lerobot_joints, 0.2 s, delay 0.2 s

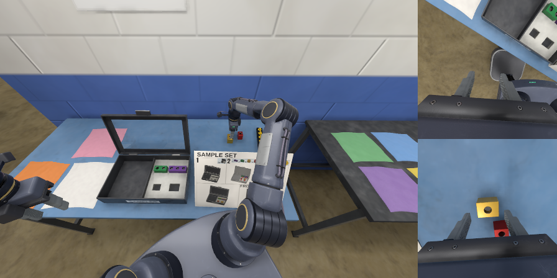R joints 31 50 16 64 -35 64 -70, 564 -426 83, 0 0 -100, 90 -43 0, 66. L joints 16 -10 10 107 -18 81 -3, 316 322 332, 0 0 -100, 1 -100 0, 50. Torso joints 587. Base. Head -24 49. Camera 44 -32 748, 60 -27 -75, -41 -91 0
{"right_j1.pos": 30.5, "right_j2.pos": 50.3, "right_j3.pos": 16.3, "right_j4.pos": 64.1, "right_j5.pos": -35.0, "right_j6.pos": 63.6, "right_j7.pos": -70.1, "right_grip.pos": 60, "left_j1.pos": 16.3, "left_j2.pos": -9.5, "left_j3.pos": 9.7, "left_j4.pos": 106.8, "left_j5.pos": -18.4, "left_j6.pos": 80.6, "left_j7.pos": -3.4, "left_grip.pos": 45, "t1.pos": 586.8, "forward.pos": 0.0, "left.pos": 0.0, "turn_left.pos": 0.0, "pan.pos": -24.1, "tilt.pos": 48.8}

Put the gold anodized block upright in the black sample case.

{"right_j1.pos": 30.8, "right_j2.pos": 53.4, "right_j3.pos": 15.3, "right_j4.pos": 63.7, "right_j5.pos": -35.4, "right_j6.pos": 60.9, "right_j7.pos": -68.9, "right_grip.pos": 60, "left_j1.pos": 16.3, "left_j2.pos": -9.5, "left_j3.pos": 9.7, "left_j4.pos": 106.8, "left_j5.pos": -18.4, "left_j6.pos": 80.6, "left_j7.pos": -3.4, "left_grip.pos": 45, "t1.pos": 586.8, "forward.pos": 0.0, "left.pos": -0.3, "turn_left.pos": 0.0, "pan.pos": -24.1, "tilt.pos": 48.8}
